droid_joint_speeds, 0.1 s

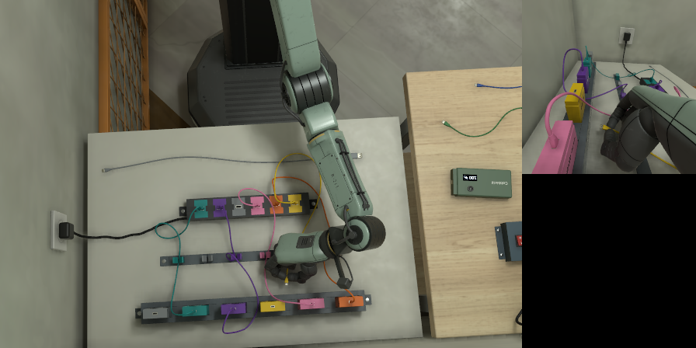R joints -16 33 64 -46 -97 132, 731 5 873, 46 -18 -87, -36 -93 0, 0, tips 21 47 129, 25 64 130, 8 54 76, -14 52 68. Torso joints 667. Base. Camera 756 -61 2269, -20 2 -98, 6 100 0

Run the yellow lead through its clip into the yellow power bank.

[-0.15, -0.14, 0.02, -0.68, 0.30, 0.85, 1.00, 0.000, 0.000, 0.000, 0.000, 0.000, 0.000, 0.000, 0.000, 0.000, 0.000, 0.000, 0.000, 0.000, 0.000, 0.000, 0.00]
